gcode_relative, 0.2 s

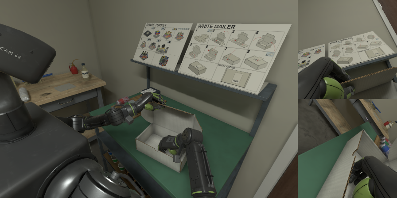R 462 -148 897, 16 4 -99, -2 100 3, 50, tips 8 2 125, 20 66 124, 4 68 126, -12 69 121, -21 38 55. L 523 -79 1141, 70 -58 -43, -52 0 -85, 0, tips 19 -40 123, 21 -53 126, 4 -53 125, -14 -52 124, -29 -51 110. Base. Camera -3 -370 1501, 72 50 -48, 57 -82 -1

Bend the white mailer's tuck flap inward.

T1 G91 G1 X0.0 Y0.0 Z0.0 A0.0 B0.0 C0.0 S47.3
T2 G91 G1 X-1.2 Y-0.1 Z3.2 A0.2 B-0.6 C-0.4 S0.4
